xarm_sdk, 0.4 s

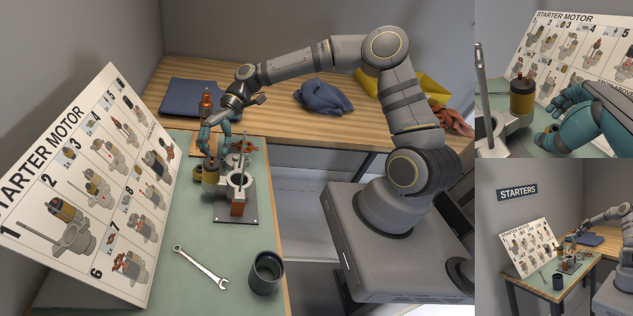R 489 -110 100, -11 61 -78, 93 35 14, 30, tips 13 18 104, 20 61 105, 6 61 105. Base. Camera 490 357 516, -9 -73 -68, -99 1 12
arm.set_servo_cartesian([488.6, -110.1, 100.2, 170.2, -37.2, 116.5])
arm.set_gripper_position(320)
arm.move_thumb(12.9, 17.9, 104.2)
arm.move_index(19.7, 60.9, 105.4)
arm.move_middle(5.8, 60.9, 104.8)
base.move(0.0, 0.0, 0.0)

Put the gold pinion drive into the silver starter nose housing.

arm.set_servo_cartesian([500.7, -100.8, 100.8, 173.0, -14.7, 130.9])
arm.set_gripper_position(322)
arm.move_thumb(13.0, 18.5, 104.4)
arm.move_index(19.9, 60.6, 105.6)
arm.move_middle(5.4, 60.6, 105.0)
base.move(-0.2, -0.1, 0.0)
